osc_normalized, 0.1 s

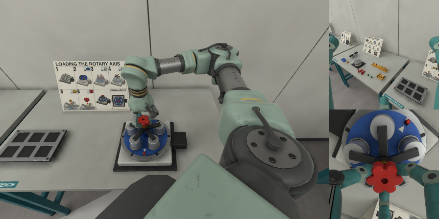R 422 -281 196, 0 0 -100, 66 75 0, 38, tips 0 -27 146, 24 14 146, -23 14 146. L 441 369 634, 99 -10 -7, -6 -90 43, 142, tips 0 82 147, 71 -41 147, -71 -41 147. Base. Head -46 46. Camera 81 -57 674, 48 -50 -72, -72 -70 0

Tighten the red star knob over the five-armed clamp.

[0.000, 0.000, 0.000, 0.000, 0.000, 0.000, 0.44, 0.000, -0.009, 0.001, 0.002, 0.008, 0.001, -0.008, 0.007, 0.001, 0.000, 0.000, 0.000, 0.000, 0.000, 0.000, -1.00, 0.000, 0.000, 0.000, 0.000, 0.000, 0.000, 0.000, 0.000, 0.000, 0.000, 0.000, 0.000, 0.000, 0.000]
